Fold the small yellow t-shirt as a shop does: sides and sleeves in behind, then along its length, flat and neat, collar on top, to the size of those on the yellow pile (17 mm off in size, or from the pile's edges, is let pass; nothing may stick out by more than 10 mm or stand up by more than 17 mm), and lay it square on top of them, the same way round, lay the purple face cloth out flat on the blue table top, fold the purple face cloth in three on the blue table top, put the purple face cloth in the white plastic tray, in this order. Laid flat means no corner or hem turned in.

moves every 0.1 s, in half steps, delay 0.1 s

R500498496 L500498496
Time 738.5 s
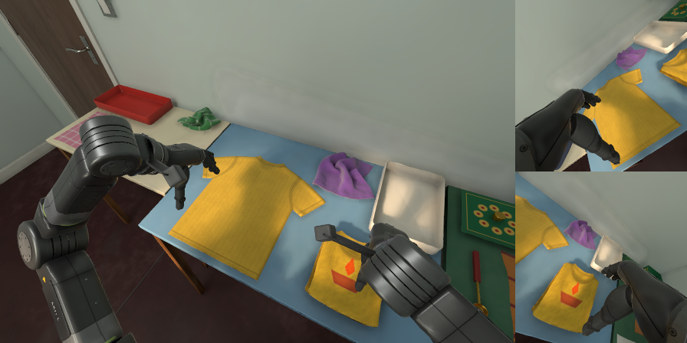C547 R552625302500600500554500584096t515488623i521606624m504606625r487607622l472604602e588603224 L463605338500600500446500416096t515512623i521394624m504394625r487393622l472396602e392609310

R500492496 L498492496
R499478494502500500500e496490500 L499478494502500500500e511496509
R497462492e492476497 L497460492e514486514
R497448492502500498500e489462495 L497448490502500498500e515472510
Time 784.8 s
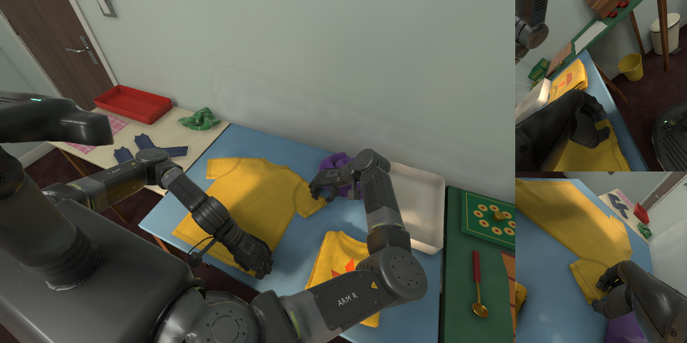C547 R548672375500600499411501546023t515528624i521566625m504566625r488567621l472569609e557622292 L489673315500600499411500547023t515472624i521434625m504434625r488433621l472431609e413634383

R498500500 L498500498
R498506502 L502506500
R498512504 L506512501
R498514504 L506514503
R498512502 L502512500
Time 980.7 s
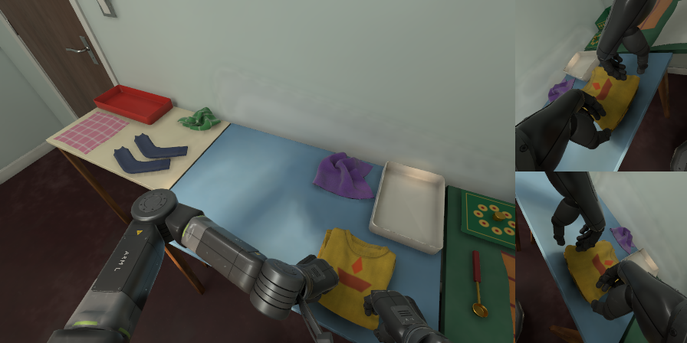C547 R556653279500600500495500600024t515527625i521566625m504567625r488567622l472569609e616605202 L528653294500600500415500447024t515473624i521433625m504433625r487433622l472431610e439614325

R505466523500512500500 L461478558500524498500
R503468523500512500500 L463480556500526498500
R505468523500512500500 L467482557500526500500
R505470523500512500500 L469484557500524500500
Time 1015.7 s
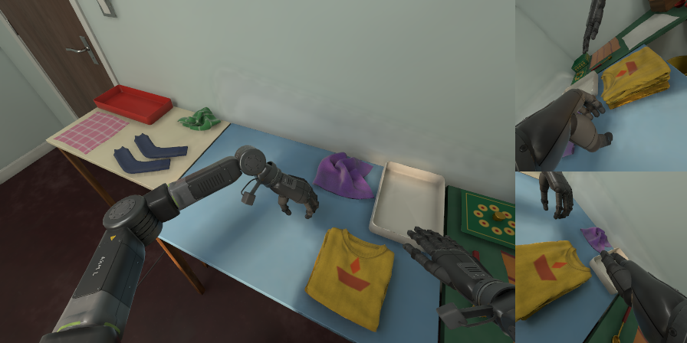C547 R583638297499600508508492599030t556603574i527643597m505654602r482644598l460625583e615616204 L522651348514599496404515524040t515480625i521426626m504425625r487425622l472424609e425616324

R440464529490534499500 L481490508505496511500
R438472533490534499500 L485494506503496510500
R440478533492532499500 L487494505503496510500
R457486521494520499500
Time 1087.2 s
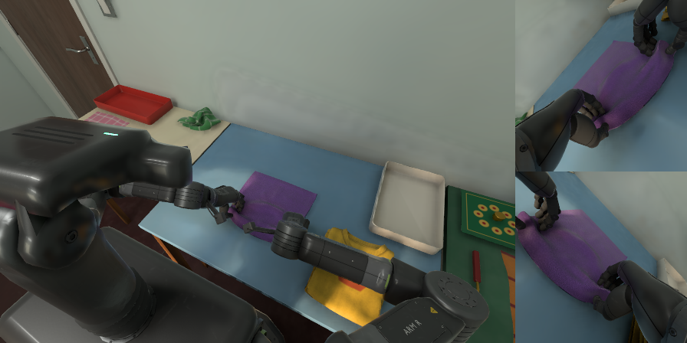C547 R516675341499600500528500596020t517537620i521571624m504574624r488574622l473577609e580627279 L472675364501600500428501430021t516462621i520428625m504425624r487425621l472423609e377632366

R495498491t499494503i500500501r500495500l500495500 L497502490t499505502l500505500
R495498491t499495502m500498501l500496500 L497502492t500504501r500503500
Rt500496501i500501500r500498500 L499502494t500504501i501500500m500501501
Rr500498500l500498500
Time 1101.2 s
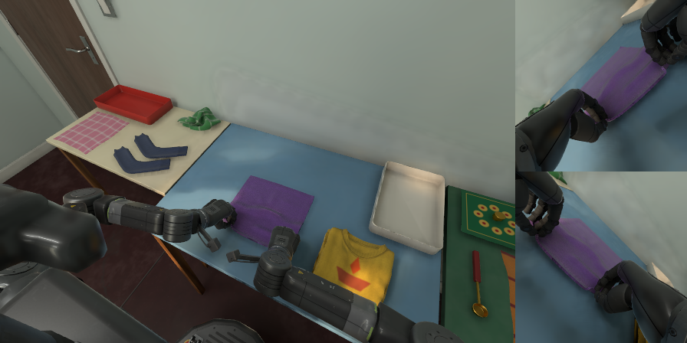C547 R509676333506599515527484595000t516545622i521557626m504554624r488551622l472553609e567629260 L469676355509599514438516423000t516455622i521442625m504443624r487447622l473445610e373639351

R502474500488500503500m500495498 L500474502491500507500l500501500
R502474502489500505500 L500472504489500507500i499512496
R503474506489500505500 L501472506489500505500
R507476509489500505500 L505474511489500505500
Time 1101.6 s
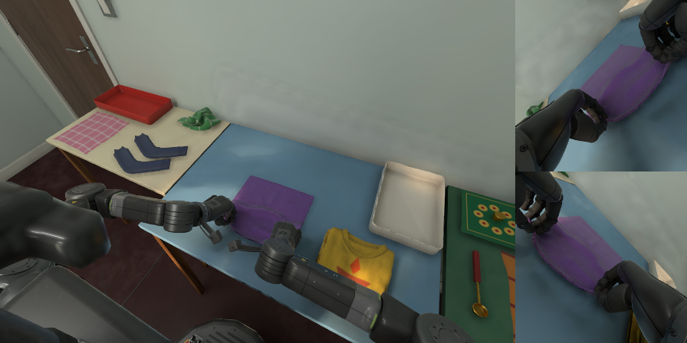C547 R510671333504600507528493596000t516546622i521556625m504554624r488551622l472553609e568625263 L469671355504600507438508422000t516455622i521442625m504443624r487447622l473446610e376636353

R509476511489500505500i499489496r500499500 L505478513491500505500t502487495
R505484507 L503484508494500503500
Rt501512495l501499500 L502492502498500502500
R498498498 Lm500505498r500501500
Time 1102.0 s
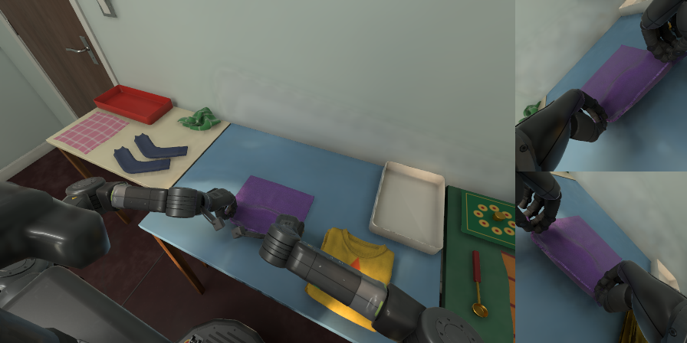C547 R511668335501600501528499596000t516547621i521556625m504551623r488550622l472553609e568623264 L469668357501600501437502422000t516455622i521442625m504443624r487447622l473446610e377633355

Ri499488496 Lm500506498l500501500
hold
Rt502513494m500498500 Lt502487494i499512495
Ri500488495r500499500l500499500 Li499511496
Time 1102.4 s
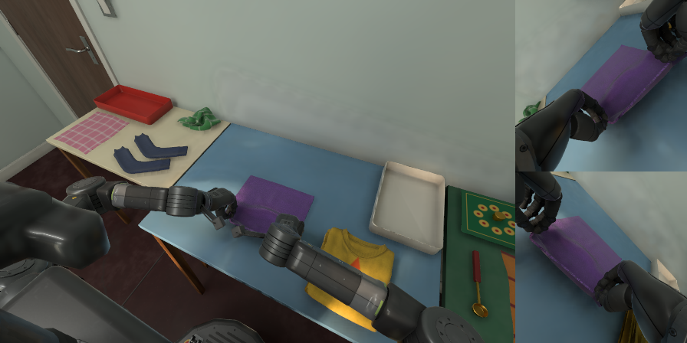C547 R511668335501600501528499596000t516547622i520556626m504550623r488550622l473552609e568623264 L469668357501600502437502422000t516454622i521446624m504443625r487448622l473447610e377634355

hold
Rm500498499
Rt501514494
R500496500
R501488506498500502500 L504488504498500502500
R505478513496500504500 L507478511494500503500
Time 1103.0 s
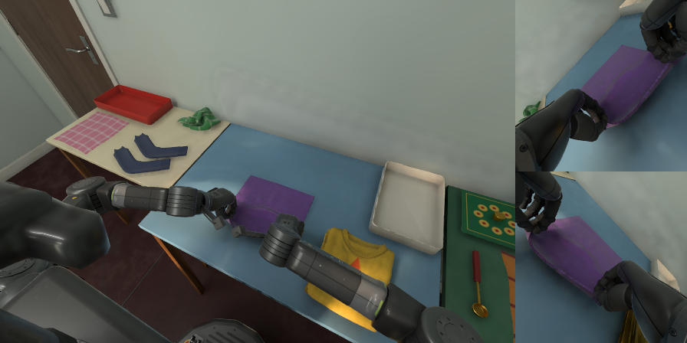C547 R511667335501600501528499596000t516547622i522556626m504549623r488549622l473551609e568622264 L469668357501600502437502422000t516454622i521446625m504443625r487448622l473447610e378633355

R508474519493500505500i499487495 L510474517492500503500
R510476521493500505500e501476512 L512478520492500503500
R511482523491498505500 L514482522491500505500
R513484526491498505500i498487495 L513484524491500505500
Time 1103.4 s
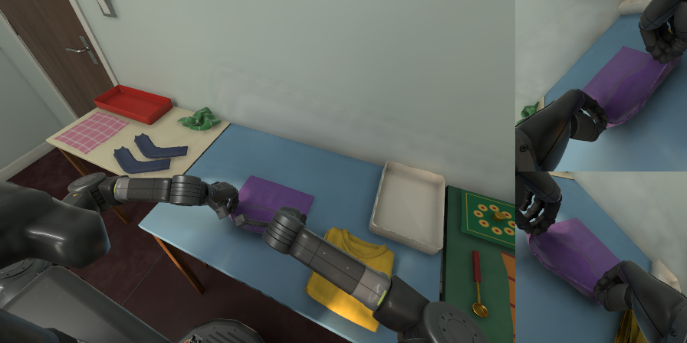C547 R513663339498600496528504596000t517547622i522556626m504549623r488549622l473551609e568618267 L472663361498600496438496422000t516454622i521446625m504443625r487448622l473447610e381630357

R515488526491500505500 L513488526491500505500
R515488528493500505500 L515488528492500503500
R515492528493500505500 L515492528492500503500e517486508
R513498528491500505500r500499500 L515498528494500503500
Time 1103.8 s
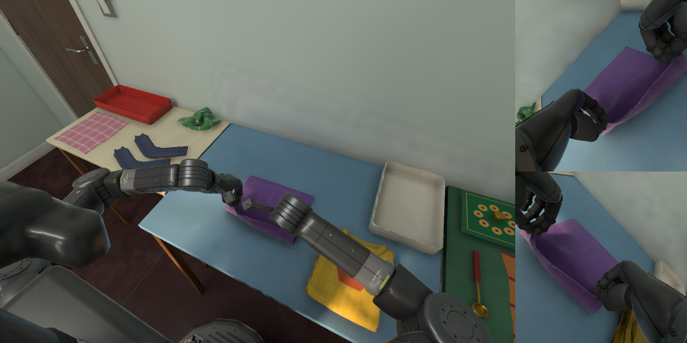C547 R516661345494599490527511596000t515549621i521554625m504549623r488549622l473551609e567617269 L474661366495599489438489423000t516454622i521446625m504443625r487448622l473447610e385628359

R513504526492500503500 L513504528493500505500
R510504517 L508506517
Rr500503500l500502500
R500498498r500503500
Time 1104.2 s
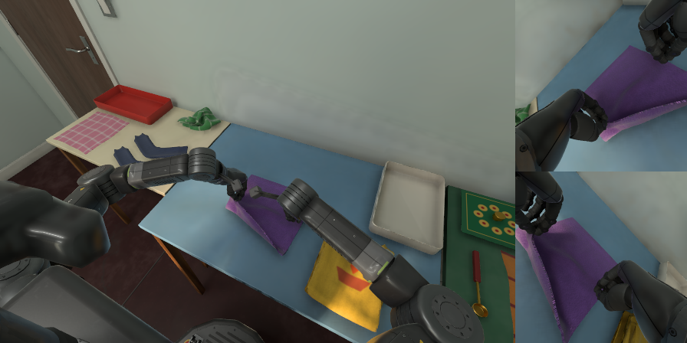C547 R518662349492599485526516595000t515549621i522555626m504550623r488548622l473551609e566616272 L477662371492599485438484423000t516454622i521446625m504443625r487448622l473447610e388627359

Rt502511495
R498498498500500500500t501502499i499494498m500501501
Rt500494502i500498500m500503502
R500498500t500494501
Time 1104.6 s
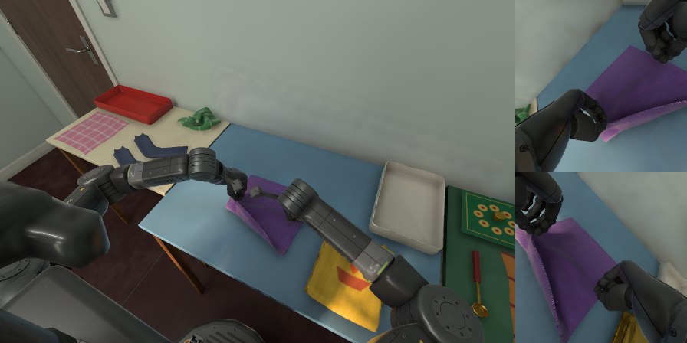C547 R518662349492599485526516595000t515549621i522555626m504550624r488551622l473553609e566616272 L477662370492599486438484423000t516454622i521446625m504443625r487448622l473447610e387627359

Ri500498499
hold
hold
Ri500499500
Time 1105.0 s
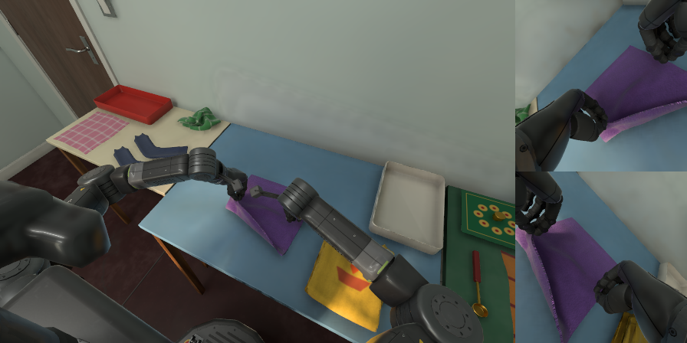C547 R518662349492599485526516595000t515543622i522554626m504552625r488551622l473553609e566616272 L477662370492599486438484423000t516454622i521446625m504443625r487448622l473447610e387627359

Rt501504499i499496499m500498499
Rt502512495i499492497m501496498
Rt502515494i499491496m501495498
Rt501505498i500496498m500498499
Rt500497501i500499500m500501500
Ri500499500
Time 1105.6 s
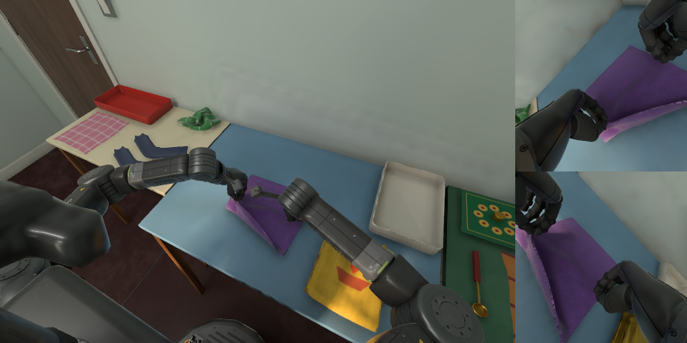C547 R518662349492599485526516595000t515545622i522554625m504552625r488551622l473553609e566616272 L477662371492599486438484423000t516454622i521446625m504443625r487448622l473447610e387627359

Ri500499500
hold
Rm500499500
hold
hold
Rt501501501i499499500
Ri499498499
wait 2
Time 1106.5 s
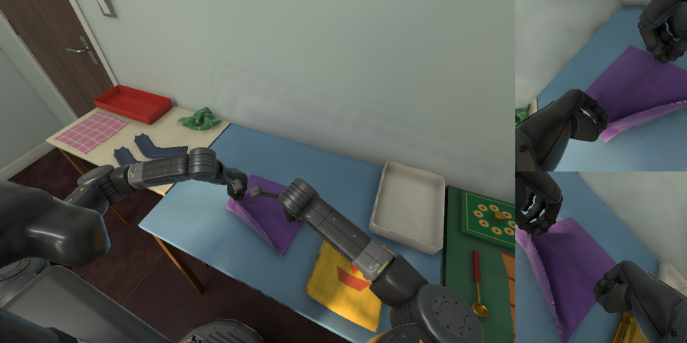C547 R518662349492599485527516595000t515544623i521554625m504552625r488551622l473553609e566616271 L477662371492599486438484423000t516454622i521446625m504443625r487448622l473447610e387627359

hold
hold
hold
hold
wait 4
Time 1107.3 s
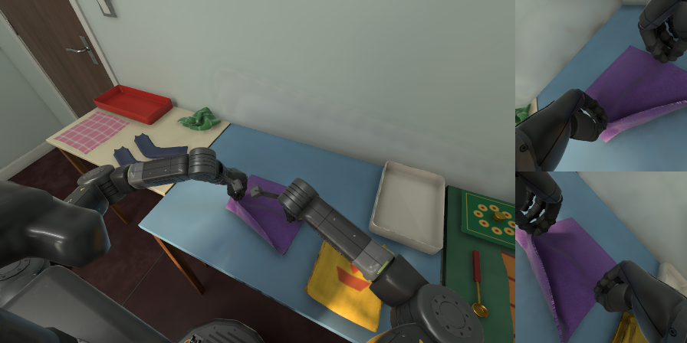C547 R518662349492599485526516595000t515544623i521554625m504552625r488551622l473553609e566616272 L477662371492599486438484423000t516454622i521446625m504443625r487448622l473447610e387627359

hold
hold
hold
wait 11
R490494485502506498500t501500500m500501500l500501500
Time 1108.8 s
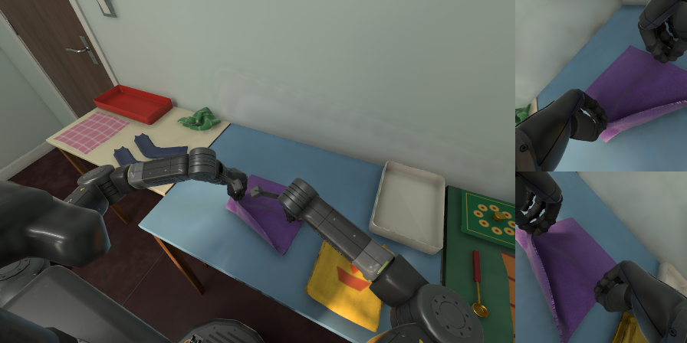C547 R518662349492599485526516595000t515544623i521554625m504552625r488551622l473553609e566616272 L477662371492599486438484423000t516454622i521446625m504443625r487448622l473447610e387627359

R479492473505512495500t500493501i500505500m500507501r499507501l499507501
R474492467507516493500t500483501i500514500m500512500r500515501l498516501
R472494465507516493500t500478501i500518500m500515500r500518500l500516500
R474498465507516493500i500514500m500514500r501512499
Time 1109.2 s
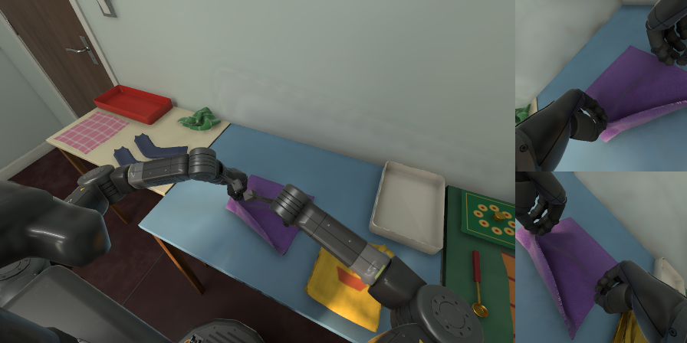C547 R514661345495599490535512593013t515533624i521562625m504561625r487561622l471564611e566617272 L477662370492599486438484423000t516454622i521446625m504443625r487448622l473447610e387627359

R474502463507518495500m500510500r500509499l501508499
R474506463507518495500l500506499
R474508463506518497500
R476512465507518495500
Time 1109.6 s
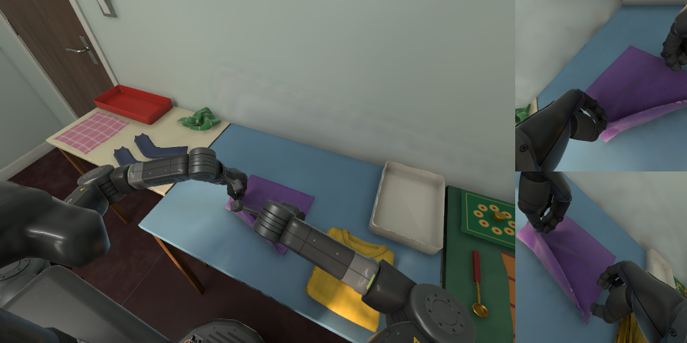C547 R510662338498600495546505589037t515521624i521573625m504573625r487573621l472574609e564620273 L477662371492599486438484423000t516454622i521446625m504443625r487448622l473447610e387627359

R481518472507518495500r500501500e488514513
R486524480506512497500
R489528487504508498500
R495520491
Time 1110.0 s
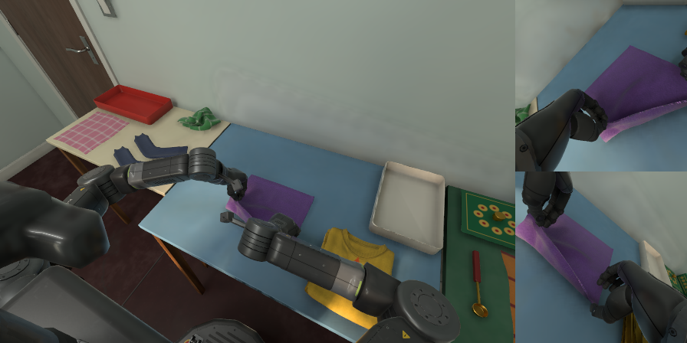C547 R506666333500600500555500583038t515520624i521573625m504573625r487574621l472575609e562623274 L477662371492599486438484423000t516454622i521446625m504443625r487448622l473447610e387627359

R498508496
hold
hold
hold
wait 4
